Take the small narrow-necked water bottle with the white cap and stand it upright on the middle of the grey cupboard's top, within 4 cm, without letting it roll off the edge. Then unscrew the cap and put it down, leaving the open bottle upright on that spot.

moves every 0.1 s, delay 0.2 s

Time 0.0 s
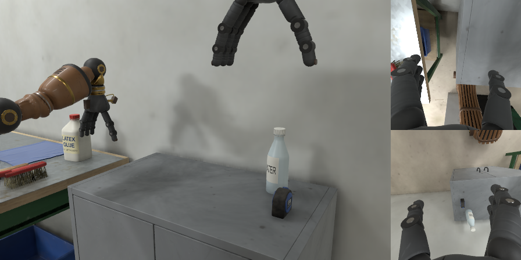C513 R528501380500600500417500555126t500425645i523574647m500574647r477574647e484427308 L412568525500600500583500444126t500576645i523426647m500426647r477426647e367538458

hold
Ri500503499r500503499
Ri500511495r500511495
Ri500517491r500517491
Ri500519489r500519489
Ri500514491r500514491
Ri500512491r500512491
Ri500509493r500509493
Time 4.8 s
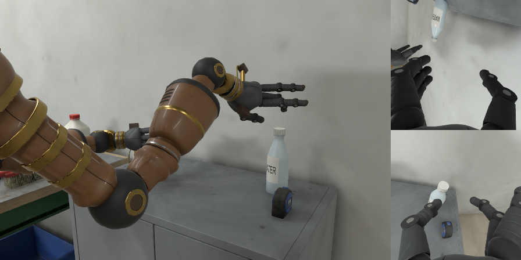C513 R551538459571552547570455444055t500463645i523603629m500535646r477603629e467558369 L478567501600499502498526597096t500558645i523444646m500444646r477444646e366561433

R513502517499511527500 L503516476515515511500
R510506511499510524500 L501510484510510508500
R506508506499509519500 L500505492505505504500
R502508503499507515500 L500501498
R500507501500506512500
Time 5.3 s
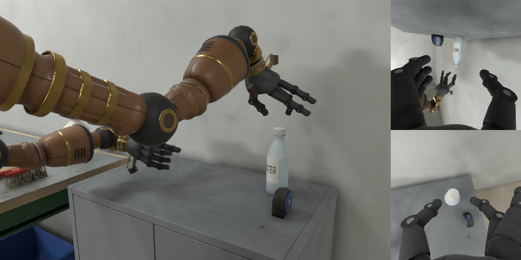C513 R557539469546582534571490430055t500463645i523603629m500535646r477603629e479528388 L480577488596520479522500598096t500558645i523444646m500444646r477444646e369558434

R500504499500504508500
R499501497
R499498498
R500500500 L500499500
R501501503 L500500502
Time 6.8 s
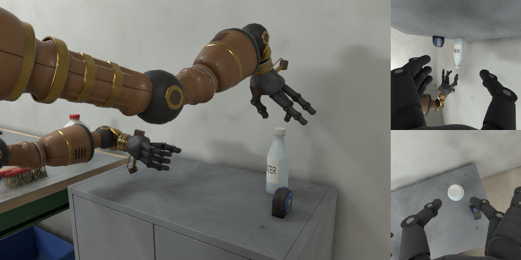C513 R557542470535588531566500425055t500463645i523603629m500535646r477603629e483519391 L480577488595521478522500598096t500558645i523444646m500444646r477444646e369558435

R507521507t500507499i500497502m500490499r500497502
R507517506t500499501i500500499m500502501r500500499
R504511504
R501505502i500502498r500502498
Rt500498500i500502498r500502498
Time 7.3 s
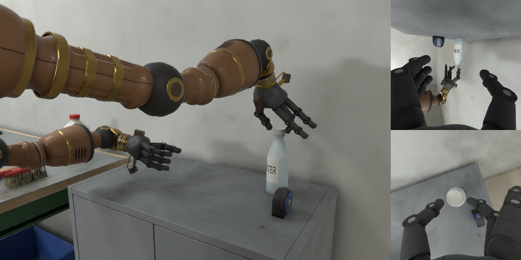C513 R560552473535588531566500425046t500467645i523599633m500530646r477599633e483515392 L480577488595521478522500598096t500558645i523444646m500444646r477444646e369558435

hold
hold
Ri500502498r500502498
hold
R501500501
Ri500504497r500504497
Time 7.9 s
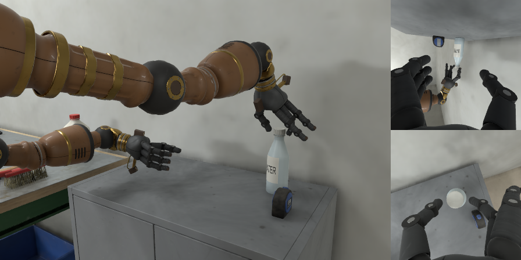C513 R560553473535588531566500425052t500464645i523597634m500534647r477597634e483514392 L480577488595521478522500598096t500558645i523444646m500444646r477444646e369558435

hold
hold
R500500501t500504500i500505495m500495500r500505495
R501500501t500505500
Rt500505500m500495500
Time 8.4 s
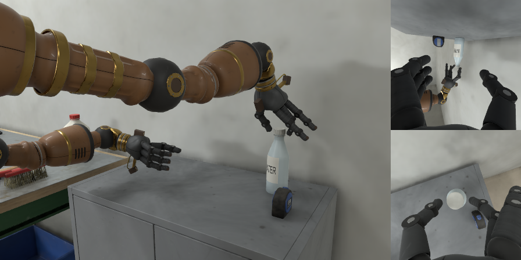C513 R560553474535588531566500425052t500464645i523599632m500534647r477599632e483513392 L480577488595521478522500598096t500558645i523444646m500444646r477444646e369558435

Rt500505500m500494500
Rt500505500m500494500
Rt500505500m500494500
Rt500505500m500494500
Rt500505500m500494500
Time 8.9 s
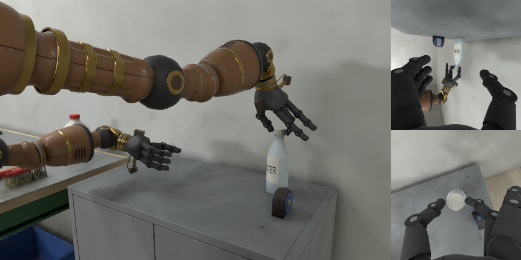C513 R561553474535588531566500425037t500470645i523598633m500525647r477598633e483512393 L480577488595521478522500598096t500558645i523444646m500444646r477444646e369558435

Rt500505500m500494500
Rt500501500m500497499
Rt500513496i500503498m500480492r500503498
Rt500524490i500499500m500464481r500499500
Rt500532484i500496503m500455471r500496503
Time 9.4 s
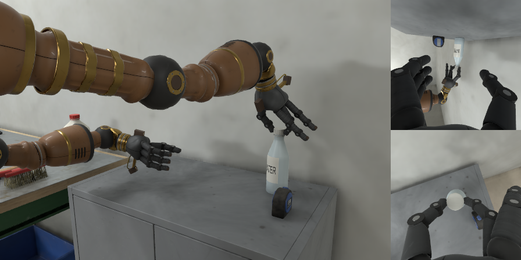C513 R561553474535588531566500425030t500474645i523598633m500522647r477598633e483512393 L480577488595521478522500598096t500558645i523444646m500444646r477444646e369558435

Ri500494505m500456473r500494505
Rt500531485i500493505m500455472r500493505
Ri500493505r500493505
Ri500494504r500494504
Ri500493504r500493504
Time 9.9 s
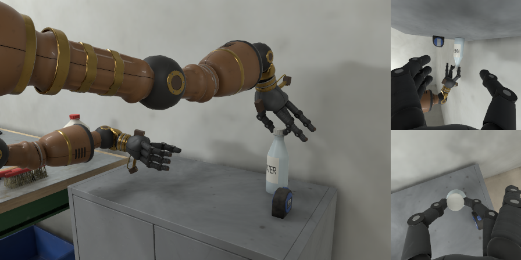C513 R561553474535588531566500425026t500477644i523592638m500520646r477592638e483512393 L480577488595521478522500598096t500558645i523444646m500444646r477444646e369558435

hold
hold
R499498499i500495502r500495502
hold
Ri500495502r500495502
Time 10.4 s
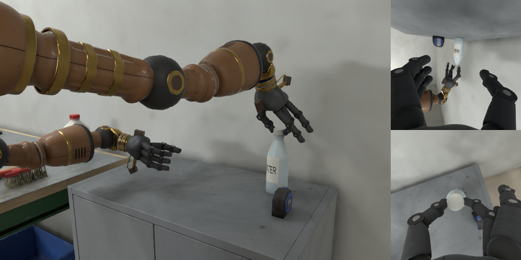C513 R561553474535588531566500425026t500477644i523584642m500520646r477584642e483512393 L480577488595521478522500598096t500558645i523444646m500444646r477444646e369558435

R500498500
R500494500
R499487500
R498481500
R495481500500500501500
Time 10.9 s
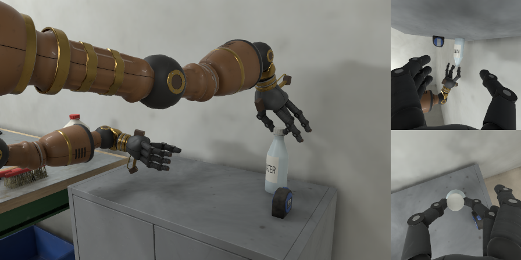C513 R561553474535588531566500425026t500477644i523579644m500520646r477579644e483512393 L480577488595521478522500598096t500558645i523444646m500444646r477444646e369558435

R489484500498500502500
R484489502497500504500
R478495503495500505500
R472497504494500506500
R465497506493501507500
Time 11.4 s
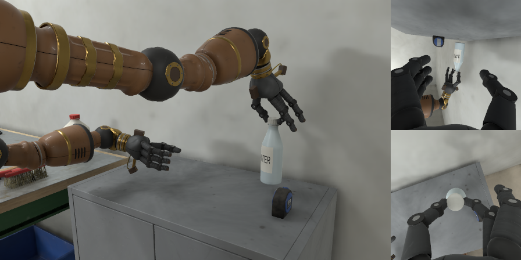C513 R555545475531591528566500425026t500477644i523579644m500520646r477579644e482509395 L480577488595521478522500598096t500558645i523444646m500444646r477444646e369558435

R458497508492500508500
R451497509491500509500
R446498510491500509500
R445498510491500509500 L498499500
R448499509492500508500
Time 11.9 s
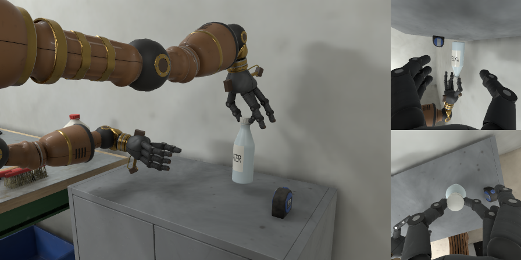C513 R537545479520597516566499425026t500477644i523579644m500520646r477579644e476505401 L480577488595521478522500597096t500558645i523444646m500444646r477444646e369558435

R454497508494500507500
R459499506495500506500
R466498505496500505500 L500499499
R473500504496500504500
R480501503497500503500
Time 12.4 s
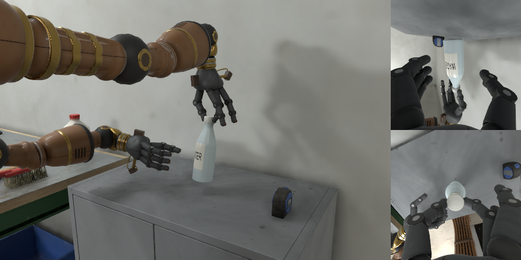C513 R508545484506600502566498425026t500477644i523579644m500520646r477579644e466502408 L479577488595521478522500598096t500558645i523444646m500444646r477444646e369558435

R487503501
R492507500499500502500
R496511499
R499511499
R499510499
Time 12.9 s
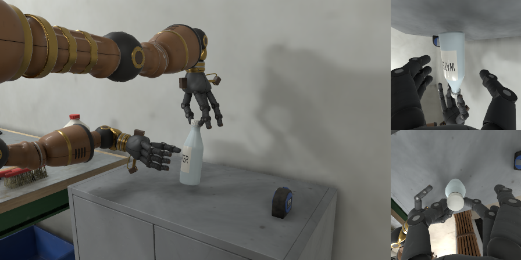C513 R500548485501600498566498425026t500477644i523579644m500520646r477579644e462500410 L479577488595521478522500598096t500558645i523444646m500444646r477444646e369558435

R500505499
R499502499
R497499497
R493499493 L499498499
R491499492
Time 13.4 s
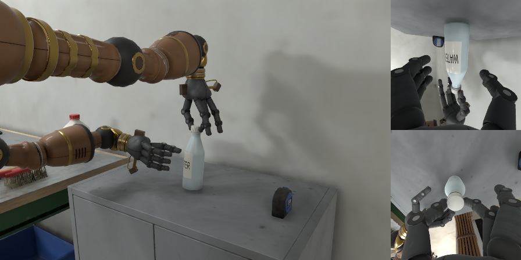C513 R500553485501600498566498425026t500477644i523579644m500520646r477579644e462503409 L480577488595521478522500597096t500558645i523444646m500444646r477444646e369558434

R490499492
R491499494
hold
R498499498 L499499499
R500499497 L500499498
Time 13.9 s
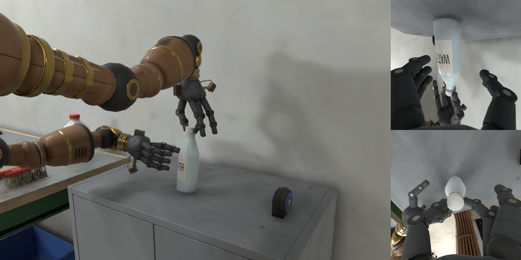C513 R496553482501600499566498425026t500477644i523579644m500520646r477579644e459515408 L480577488595521478522500598096t500558645i523444646m500444646r477444646e369558435

R500499498 L500500498
hold
hold
R500495500502500497500
R500491500504500495500
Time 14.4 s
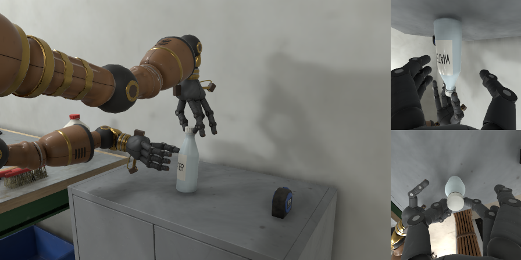C513 R496553481501600498566498425026t500477644i523579644m500520646r477579644e459516408 L480577488595521478522500598096t500558645i523444646m500444646r477444646e369558435

R502489502505500493500
R505491504506500492500
R506496505505500493500
R505501505504500495500 L500499500
R504504503
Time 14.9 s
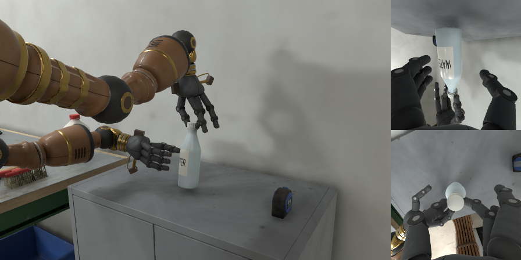C513 R498549483512599507566497425026t500477644i523579644m500520646r477579644e456522407 L480577488595521478522500598096t500558645i523444646m500444646r477444646e369558435

R502506502501500499500
R500505500
R499503499
R497500498
R496499497
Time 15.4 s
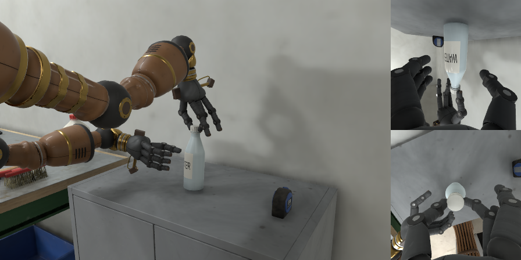C513 R499553484516598510566497424026t500477644i523579644m500520646r477579644e455524406 L480577488595521478522500598096t500558645i523444646m500444646r477444646e369558435

R497499497
hold
hold
hold
R500500500t500516494m500474489 L504500497t500493500i500506500m500506500r500506500
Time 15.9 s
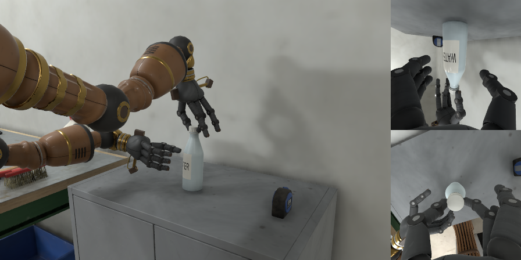C513 R498553484516598510566497425026t500477644i523579644m500520646r477579644e454526406 L480577488595521478522500598096t500558645i523444646m500444646r477444646e369558435

Rt500499500m500499500 L509502495
Rt500498500m500501500 L514503494t500494500
R500500499t500497500m500502500 L517504493t500498500i500504500m500504500r500504500
Rt500497500m500503500 L520504492
R499500499499500501500t500492500i500507497m500509499r500507497 L520504492t500499500
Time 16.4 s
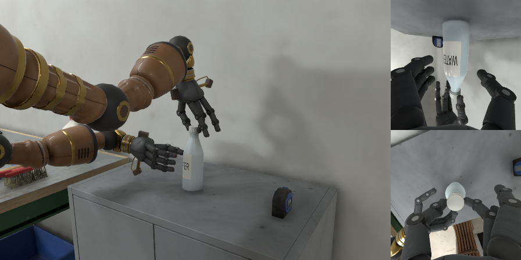C513 R498553484516598510566497425029t500475644i523579644m500522647r477579644e454526406 L483578486595521478522500598085t500552645i523449646m500449646r477449646e372556435

R496499496495500509500t500491501i500513493m500510500r500513493 L516503493t500502500
R494497493491502515500t500495501i500514492m500507500r500514492 L512502495t500494500i500504500m500504500r500504500
R496496494494516512500i500513491r500513491 L508502496t500497500i500501500m500501500r500501500
R498498497498532505500i500512491r500512491 L506501497t500493500i500504500m500504500r500504500
R498499499500539501500i500509493r500509493 L503499498t500500499i500499500m500499500r500499500
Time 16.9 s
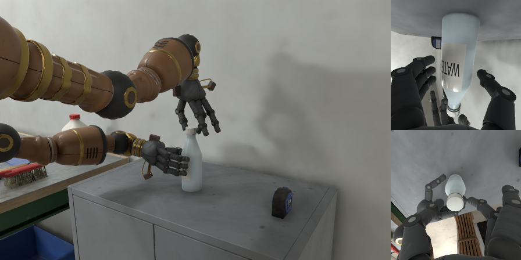C513 R496552482502600501563500422047t500467645i523591638m500532647r477591638e458519407 L493580482595521478522500597080t500551645i523453646m500453646r477453646e378551435

R498498500500540500500i500506495r500506495 Lt500501500
R500500499500540500500t500499500 L500500499
R501500499500537500500
R501500499500523500500i500501499r500501499
hold
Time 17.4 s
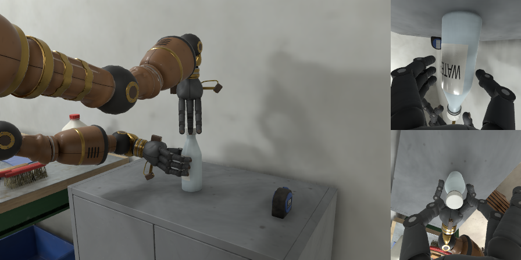C513 R496552481500600500495500400047t500467645i523602630m500532647r477602630e459517407 L494580482595521478522500598079t500550645i523453646m500453646r477453646e379550436

R499499500500501500500
hold
hold
hold
hold
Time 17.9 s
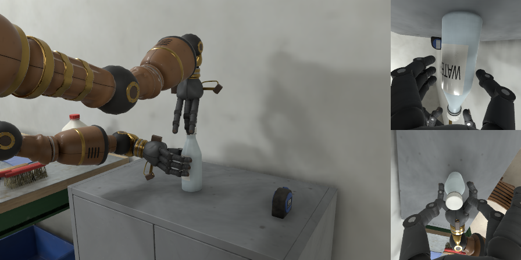C513 R496552481500600500481500402048t500466645i523602629m500532647r477602629e459517407 L494580482595521478522500597080t500550645i523453646m500453646r477453646e379550436

R499500500 L500499500
hold
R499500500
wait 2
R500500500t500505500m500496500 Lt500495500i500505500m500505500r500505500
R499501501m500495500 Lt500494500
Rt500505500m500495500 Li500505500m500505500r500505500
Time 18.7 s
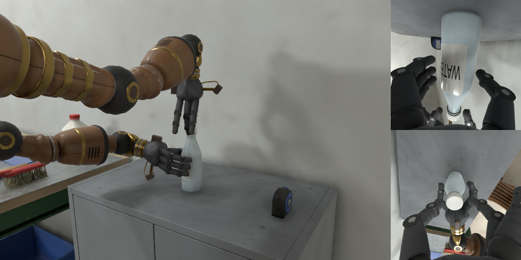C513 R496552482500600500482500402048t500466645i523602629m500532647r477602629e459517407 L494580482595521478522500598080t500550645i523453646m500453646r477453646e379550436

Rt500506500m500495500 Li500505500m500505500r500505500
Rt500506500m500495500 Lt500498500i500505500m500505500r500505500
Rt500506500m500495500 Lt500496500i500505500m500505500r500505500
Rt500506500m500495500 Lt500495500i500505500m500505500r500505500
Rt500500499m500495500 Li500505500m500505500r500505500
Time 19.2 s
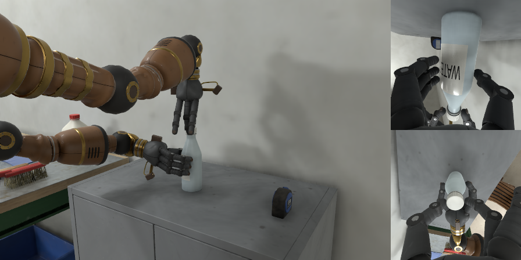C513 R496553482500600500482500402033t500474645i523602629m500524647r477602629e459517407 L494580482595521478522500598067t500544645i523460646m500460646r477460646e379550436

Rt500507498i500499501m500491497r500499501 Lt500495500i500505500m500505500r500505500
Rt500519493i500496503m500473488r500496503 Lt500501500i500505500m500505500r500500501
Rt500530486i500494505m500460477r500494505 Lt500499500i500501500m500501500r500501500
Rt500533484i500494505m500457474r500494505 Lt500486498i500505499m500506499r500506499
R500499499i500494505m500456474r500494505 L500500499t500472494i500511498m500512498r500514497
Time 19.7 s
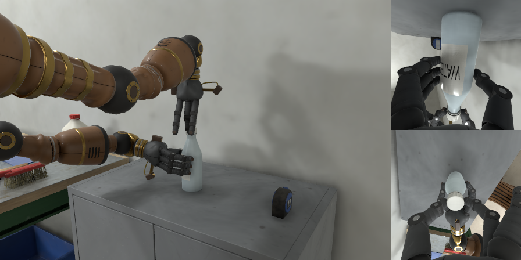C513 R496553482500600500482500402027t500476645i523600631m500521646r477600631e459517407 L494580482595521478522500597060t500542645i523465646m500465647r477464647e379550436

R500498501i500494505r500494505 L499500501t500464489i500517496m500517496r500518496
Ri500493505r500493505 Lt500466490
R499498501i500493504r500493504 Lt500466489i500519496m500520496r500520496
Ri500493504r500493504
hold
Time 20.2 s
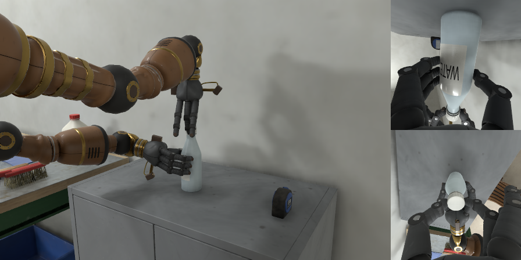C513 R496553482500600500482500402026t500478644i523591638m500521646r477591638e459516407 L494580482595521478522500598056t500539645i523466646m500465646r477465646e379550436

R501498498i500486507r500486507
Ri500488506r500488506
Ri500481508r500481508 L500500499
Ri500481507r500481507
R500499500i500480506r500480506
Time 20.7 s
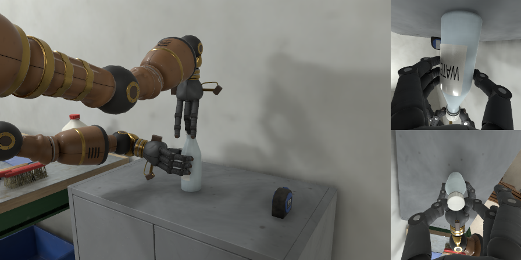C513 R496553482500600500482500402026t500478644i523577645m500521646r477577645e459517407 L494580482595521478522500598056t500539644i523466646m500465646r477465647e379550436

Ri500480504r500480504
Ri500480503r500480503
Ri500480502r500480502
Ri500480500r500480500
Ri500480499r500480499
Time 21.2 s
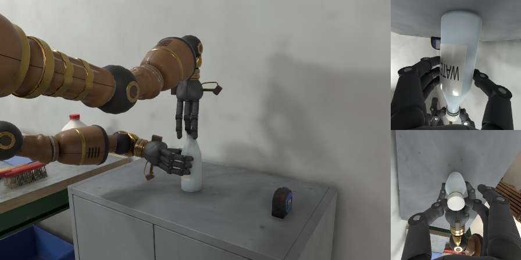C513 R496553482500600500482500402026t500478644i523548653m500521646r477548653e459517407 L494580482595521478522500598056t500539644i523466646m500465646r477465647e379550436

hold
hold
hold
R500498500
hold
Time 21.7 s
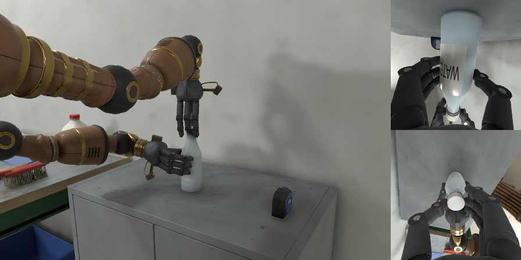C513 R496553482500600500482500402026t500478644i523526653m500521646r477526653e459517407 L494580482595521478522500598056t500539644i523466646m500465646r477465647e379550436

hold
Ri500487496r500487496
Ri500483495r500483495
Ri500484495r500484495
Ri500488495r500488495
Ri500491495r500491495
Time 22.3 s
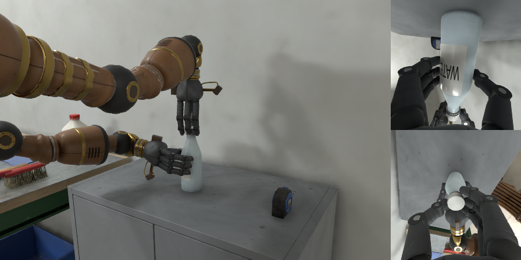C513 R496553482500600500482500402026t500478644i523513649m500521646r477513649e459516407 L494580482595521478522500598056t500539644i523466646m500465646r477465647e379550436

Ri500490495r500493495
Ri500488494r500495496
hold
R500498500 L499500499
R501498499i500495495 L500500499
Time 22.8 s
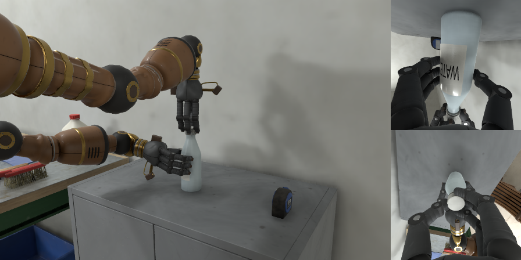C513 R495553482500600500482500402026t500478644i523505645m500521646r477502643e459516407 L494580482595521478522500598056t500539644i523466646m500465646r477465647e379550436

Ri500494495
hold
Ri500490494
R500497500i500488492
R500497500500495500500i500486491r500498500
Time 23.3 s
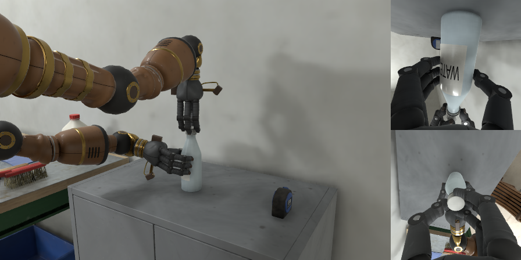C513 R496553482500600500482500402026t500478644i523504643m500521646r477501642e459517407 L494580482595521478522500597056t500539644i523466646m500465646r477465647e379550436

R499497501500485500500
R499497500500480500500
R499497500501480500500
R500498500501480500500
R500498499500480499500i500509506r500501500
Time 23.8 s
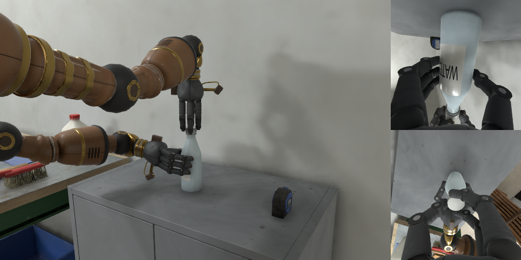C513 R496553482499600500502500400026t500478644i523495637m500521646r477500642e459516407 L494580482596521479521500598055t500538644i523465647m500465647r477464647e379550435

R500498499500478499500i500515509
R500499500500475500500 L499500499
R500499500500471500500i500516509
R500499500500467500500i500516508r500501500
R499499500500461501500i500516508r500502500 Lt500468491i500521495m500522495r500522495
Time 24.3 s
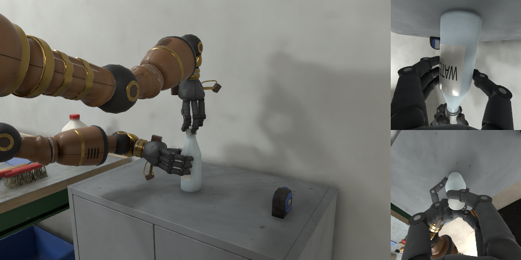C513 R496552482500600500536500407026t500479644i523493635m500522647r477500642e459516407 L494580482596521480521500598055t500538644i523465647m500464647r477464647e378551435

R500500500500453501500
R500500500500458500500
R500499500501477500500
Ri500501503r500498500
Ri500499503r500497500
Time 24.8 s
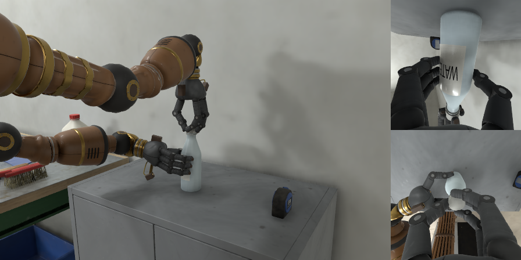C513 R496552482501600500589499455025t500479644i523500639m500522647r477502642e459516408 L494580482596521479521500598056t500538644i523465646m500465647r477464647e379550435

R500499499i500498502r500496500
Ri500500503r500496499
R500500500i500504504r500496498 L500500499
R499500503i500507505 L500500501
R499500503
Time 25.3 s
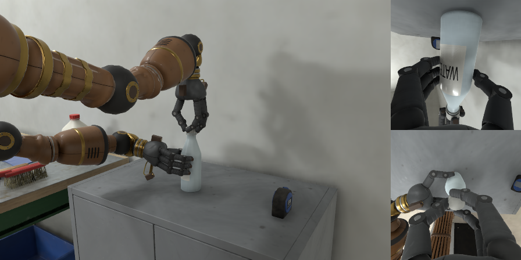C513 R496552481501600500590500457025t500479644i523497641m500522647r477501642e459517407 L494580481595521478522500598056t500538644i523465646m500465647r477465647e379550435

hold
hold
R500500500500479501500t500518493i500522508m500465483r500519507
R500500500499457501500t500510497i500590498m500480493r500588498
R500500500499449500500t500522491i500596494m500464482r500593493
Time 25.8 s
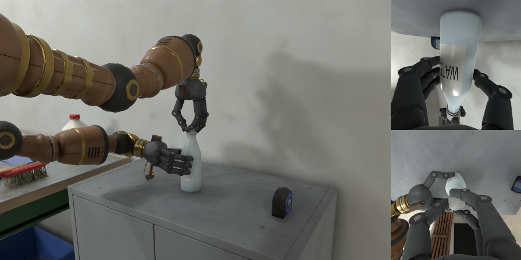C513 R496552482501600500592500461025t500479644i523498642m500522647r477500642e459516408 L494580482595521478522501598056t500538644i523465646m500465647r477465647e379550436

R500500500500448500500t500531484i500568489m500454472r500568489
R500500500500448501500i500521492r500520492
R500500500500448501500t500532484i500498501r500498501
R500499501500448500500m500455473
R499499501500448500500t500531484i500496502r500495502 Lm500520495r500519495
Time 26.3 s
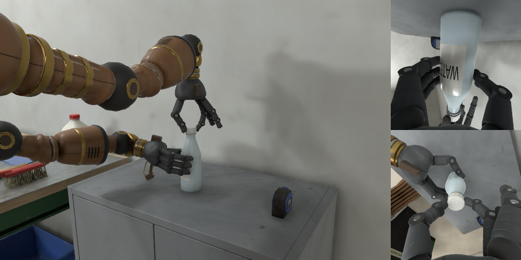C513 R496552482500600500586500551025t500478644i523586641m500521646r477586641e459515408 L494580482595521478522501598056t500539644i523466646m500465647r477465647e379550436

R499500501500448500500i500497501r500496502
R499500500500448501500i500497501r500496502
R500499500500448501500i500497501
R500499500500448500500
R499499500500449500500
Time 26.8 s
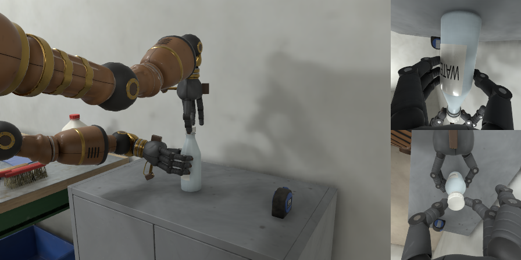C513 R496552482500600500506500600025t500478644i523580644m500521646r477580644e459515408 L494580482595521478522501598056t500539644i523466646m500466646r477466647e379550436

R499500500500449500500
R499499500500448500500
R500499500500448499500
R500500500500448499500
R500500500499448500500i500499501r500499500
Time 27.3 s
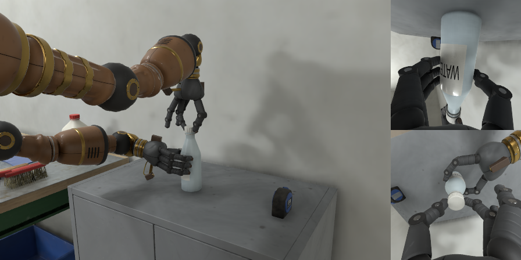C513 R495552482500600500422499562025t500478644i523579644m500521646r477578645e459515408 L494580482595521478522501598056t500539644i523466646m500466646r477466646e379550436

R499499499499448500500
R500499499500448500500
R500500500500448500500
R500500500500449499500
R500499499500451499500
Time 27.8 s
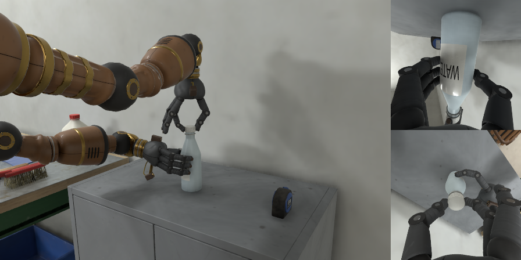C513 R495552482499600500405499470025t500478644i523578645m500521646r477577645e459515408 L494580482595521478522500598056t500539644i523466646m500466646r477466646e379550436

R499497499500468500500
R500495500500488500500
R500491500
R500488500
R499491500
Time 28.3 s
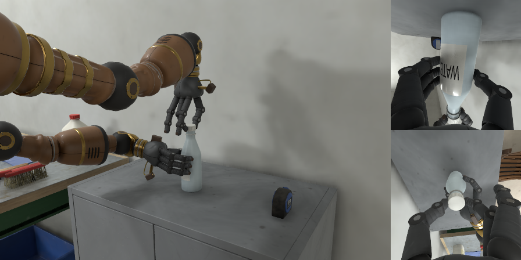C513 R496550482500600500437500423025t500478644i523578645m500522646r477577645e459515408 L494580482595521478522500598056t500539644i523466646m500466646r477465646e379550436

hold
R500499499
hold
hold
hold
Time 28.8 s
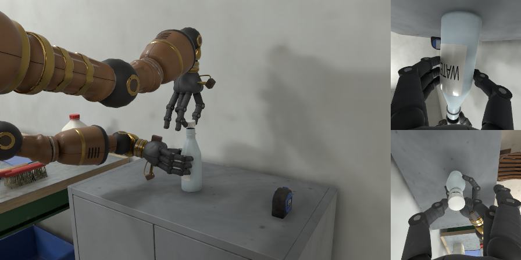C513 R495548482500600500436500423025t500478644i523578645m500522646r477577645e459513408 L494580482595521478522500598056t500539644i523466646m500466646r477465646e379550436

R499499499
R499499498
R500500498
hold
R501500499
